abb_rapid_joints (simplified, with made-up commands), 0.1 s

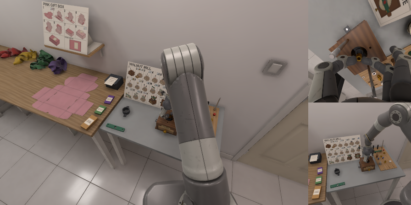R joints -15 43 -17 103 8 44 38, 609 12 111, 0 0 -100, 46 -89 0, 10, tips 0 -19 158, 30 94 176, 0 14 160, -30 96 176. Torso joints 812. Base. Camera 19 152 900, 67 -4 -74, -6 -100 0
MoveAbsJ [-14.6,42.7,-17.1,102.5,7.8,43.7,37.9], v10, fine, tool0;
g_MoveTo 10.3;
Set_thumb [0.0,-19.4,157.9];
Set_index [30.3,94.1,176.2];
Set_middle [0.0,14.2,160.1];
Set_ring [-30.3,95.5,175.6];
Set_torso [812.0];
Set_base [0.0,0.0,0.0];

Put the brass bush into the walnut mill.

MoveAbsJ [-13.1,43.8,-15.9,101.9,8.7,43.7,36.6], v60, fine, tool0;
g_MoveTo 0.0;
Set_thumb [0.0,-15.7,155.6];
Set_index [30.3,94.9,175.5];
Set_middle [0.0,8.8,157.3];
Set_ring [-30.3,96.0,175.5];
Set_base [-0.2,0.0,0.0];
